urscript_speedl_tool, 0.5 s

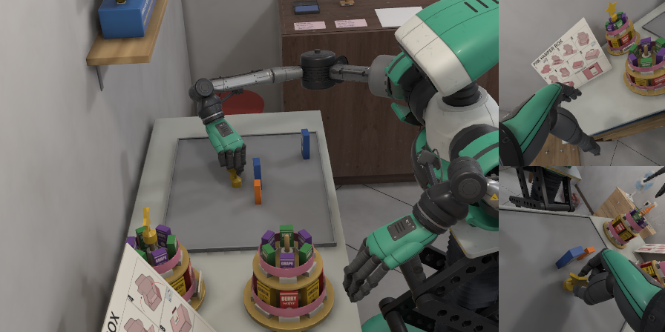R -93 945 1361, 0 100 0, 60 0 -80, 6, tips 15 31 124, 15 62 126, 6 43 74, -10 40 66, -21 39 59. L 178 749 740, 0 100 0, 99 0 14, 96, tips 15 12 123, 21 -106 124, 4 -106 125, -13 -107 122, -28 -104 102. Base. Camera 1009, -3 57 82, 100 6 0

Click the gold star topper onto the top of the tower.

speedl(in_tool([0.000, 0.000, 0.000, 0.00, 0.00, 0.00]), a=5) # right
rq_move(255) # right
set_thumb([0.000, 0.014, 0.000]) # right
set_index([0.002, -0.017, -0.002]) # right
set_middle([0.000, 0.000, 0.000]) # right
set_ring([0.000, 0.000, 0.000]) # right
set_little([0.000, 0.000, 0.000]) # right
speedl(in_tool([0.000, 0.000, 0.000, 0.00, 0.00, 0.00]), a=5) # left
rq_move(0) # left
set_thumb([0.000, 0.000, 0.000]) # left
set_index([0.000, 0.000, 0.000]) # left
set_middle([0.000, 0.000, 0.000]) # left
set_ring([0.000, 0.000, 0.000]) # left
set_little([0.000, 0.000, 0.000]) # left
set_base([0.000, 0.000, 0.000])
